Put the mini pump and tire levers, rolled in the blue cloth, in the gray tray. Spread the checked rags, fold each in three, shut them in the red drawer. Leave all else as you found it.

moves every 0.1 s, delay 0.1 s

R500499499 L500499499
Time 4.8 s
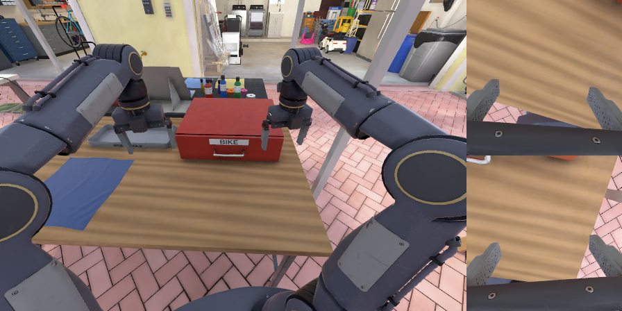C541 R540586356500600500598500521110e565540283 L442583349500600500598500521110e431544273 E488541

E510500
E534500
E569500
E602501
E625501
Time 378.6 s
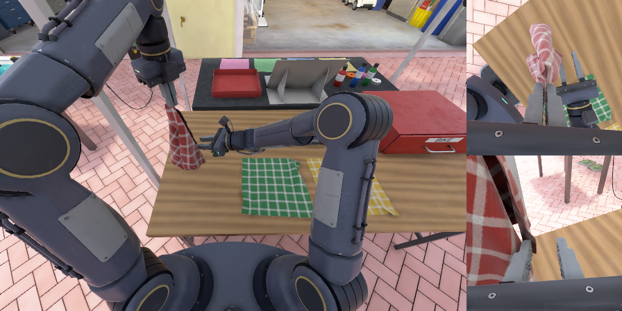C552 R467629365412538529531500595030e553551305 L459575353500600500562500579003e441536279 E500552

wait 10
R500499500500497500500
R499499500500493500500
R499499500500489500500
R499498499501486501500
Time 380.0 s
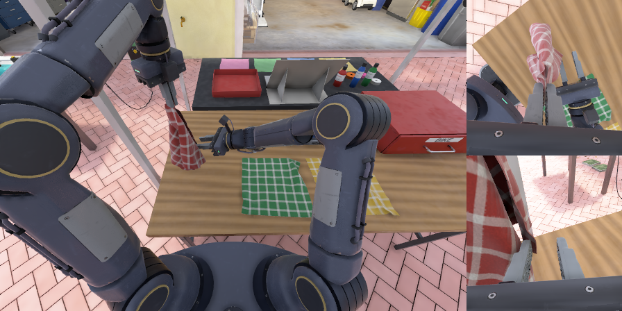C552 R467629366411538525527500596030e552551306 L459575353500600500562500579003e441536279 E500552

R499499500500485501500
R500499500500485500500
R499499499500485500500
R499498498500485500500
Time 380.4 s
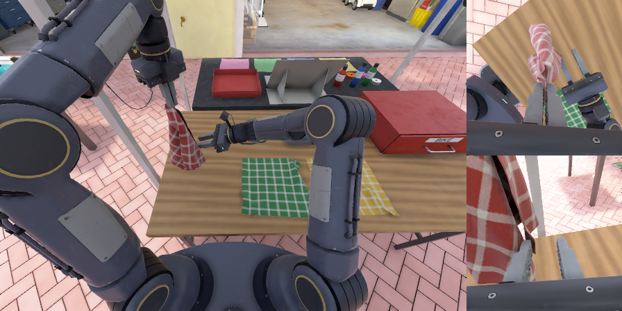C552 R466629366407537507507500600030e551556310 L459575353500600500562500579003e441536279 E500552

R499499498500485500500
R500499499500485500500
R500500499500485500500
R499499499500485500500
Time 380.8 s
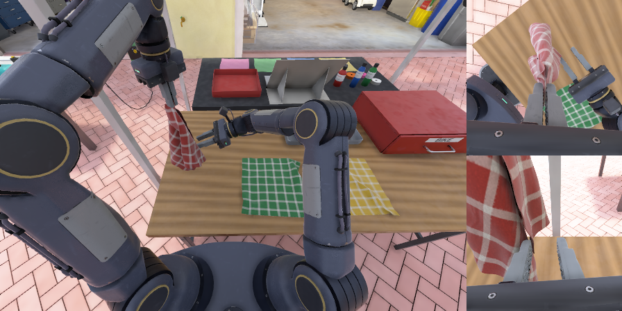C552 R466628366408537486485500599030e548561316 L459575353500600500562500579003e441536279 E500552

R498499498500486501500
R497499498500487501500
R495501498500491500500
R492502497
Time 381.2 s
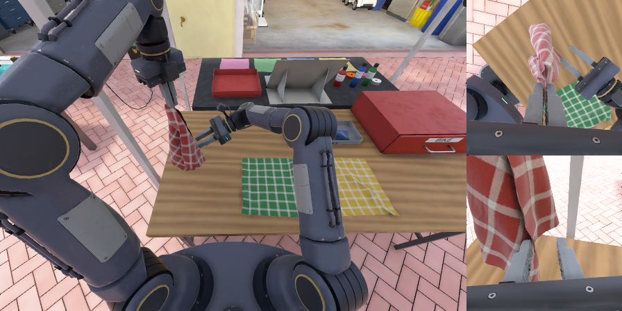C552 R465629365413537468466500594030e544569321 L459575353500600500562500579003e441536279 E500552

R489504494
R488504493
R489504494
R492503495
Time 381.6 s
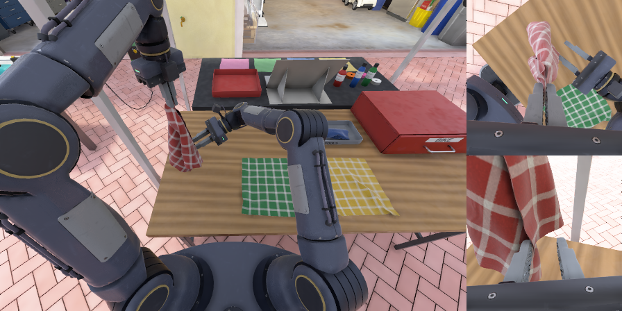C552 R462630364414537465462500593030e541571322 L459575353500600500562500579003e441536279 E500552

R495502496
hold
hold
hold
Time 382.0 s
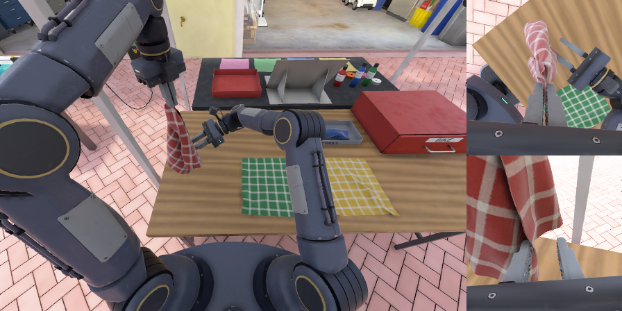C552 R459631363414537465463500593030e540571322 L459575353500600500562500579003e441536279 E500552

hold
hold
hold
hold
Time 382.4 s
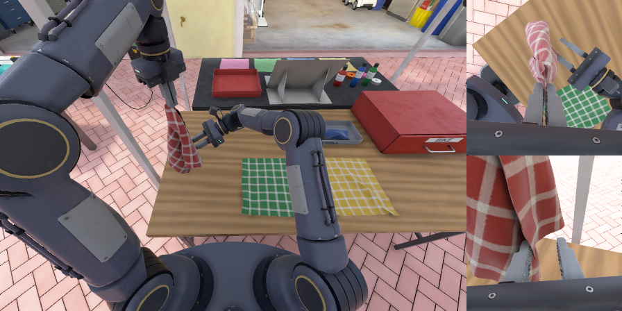C552 R459631363414537465463500593030e540571322 L459575353500600500562500579003e441536279 E500552

hold
hold
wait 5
R500499498501500500494
R500500497501500500488
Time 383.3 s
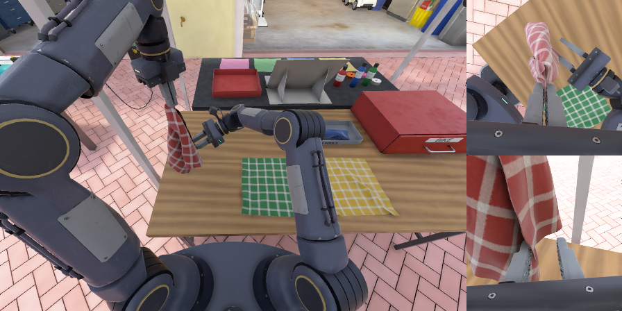C552 R459631363414537465463500593030e540571322 L459575353500600500562500579003e441536279 E500552

R500500496
R501500496500500500482e497498499
R501499496
R500499496500500501490
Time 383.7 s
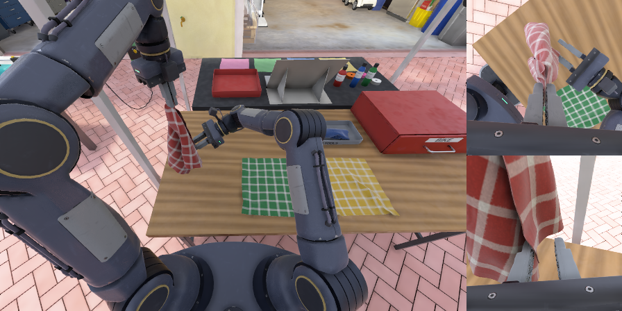C552 R459632362414538466463500593018e540570321 L459575353500600500562500579003e441536279 E500552

R500500496
R501500496500500500495
R501500496
R501500496
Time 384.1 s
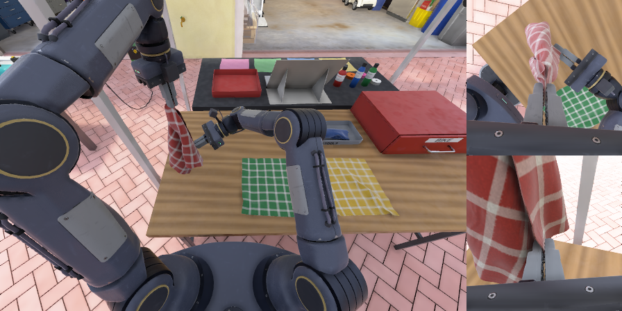C552 R459632361414537465463500593002e540570321 L459575353500600500562500579003e441536278 E500552

hold
hold
R500499499
hold
